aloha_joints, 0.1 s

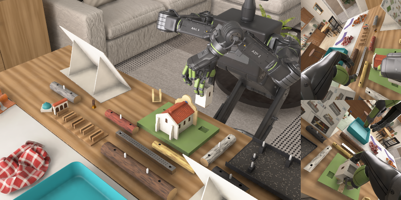R joints 110 4 -87 93 74 -93 88, 482 87 986, -4 -1 -100, 100 1 -4, 44, tips 15 15 124, 24 74 125, 7 74 125, -10 42 56, -22 42 51. L joints 100 27 -55 68 84 -91 -2, 603 126 1101, 0 -1 -100, -72 70 -1, 28, tips 15 -25 124, 24 -68 125, 7 -69 125, -10 -40 66, -21 -39 60. Torso joints 302. Base. Camera 1523 765 1789, -60 -56 -57, -69 73 0
[1.742, 0.466, -0.962, 1.195, 1.467, -1.595, -0.032, 0.30, 0.015, -0.025, 0.124, 0.024, -0.068, 0.125, 0.007, -0.069, 0.125, -0.010, -0.040, 0.066, -0.021, -0.039, 0.060, 1.916, 0.070, -1.514, 1.629, 1.288, -1.620, 1.528, 0.46, 0.015, 0.015, 0.124, 0.024, 0.074, 0.125, 0.007, 0.074, 0.125, -0.010, 0.042, 0.056, -0.022, 0.042, 0.051, 0.302, 0.000, 0.000, 0.000]

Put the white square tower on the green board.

[1.743, 0.465, -0.962, 1.194, 1.467, -1.595, -0.032, 0.30, 0.015, -0.025, 0.124, 0.024, -0.068, 0.125, 0.007, -0.068, 0.125, -0.010, -0.040, 0.065, -0.021, -0.039, 0.060, 1.829, 0.040, -1.583, 1.648, 1.200, -1.569, 1.603, 0.31, 0.017, 0.040, 0.119, 0.023, 0.061, 0.122, 0.006, 0.061, 0.121, -0.010, 0.042, 0.056, -0.021, 0.042, 0.051, 0.302, 0.000, 0.000, 0.000]
